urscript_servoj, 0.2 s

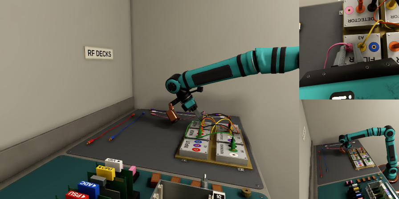R joints 17 12 95 -17 106 -28, 609 -235 54, -59 -12 -80, -20 98 0, 22. Base. Camera 520 740 342, 35 -92 -19, -93 -35 -1
servoj([0.2968, 0.2103, 1.6499, -0.3033, 1.8489, -0.4914])
rq_move(203)
set_base([0.000, 0.000, 0.0000])

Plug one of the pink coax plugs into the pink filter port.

servoj([0.2947, 0.2107, 1.6492, -0.3085, 1.8504, -0.4871])
rq_move(192)
set_base([0.000, 0.000, 0.0002])
